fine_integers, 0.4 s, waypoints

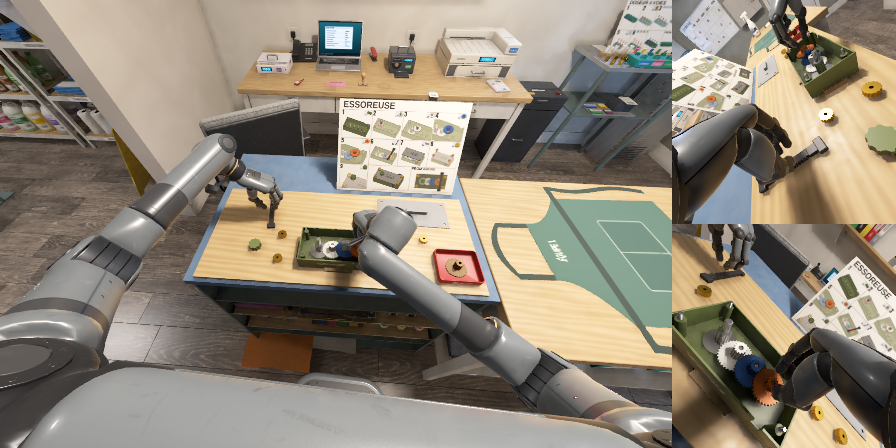R 493 -23 84, 0 0 -100, 96 29 0, 16, tips 16 29 123, 25 61 125, 6 60 125, -14 42 56. L 608 278 62, 0 0 -100, -20 98 0, 11, tips 18 -35 122, 25 -64 124, 6 -62 123, -13 -40 64. Base. Head 6 53. Camera 124 8 643, 60 6 -80, 10 -99 0
49314,-2302,8423,18703,25217,56,1574,1641,2860,12348,2480,6136,12465,560,6030,12454,-1351,4232,5630,60766,27776,6226,3146,-31245,54,1109,1772,-3525,12173,2506,-6377,12367,560,-6191,12335,-1316,-4029,6434,0,0,0,1048,9266

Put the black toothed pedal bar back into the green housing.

54189,-7760,10498,18634,25276,59,3134,1646,2228,12348,2583,7066,12465,560,7067,12454,-1336,4032,6473,60537,27414,4926,3252,-31232,53,1975,1721,-2869,12389,2527,-6413,12404,560,-6506,12495,-1313,-4025,6660,-1,1,-2,1051,9265
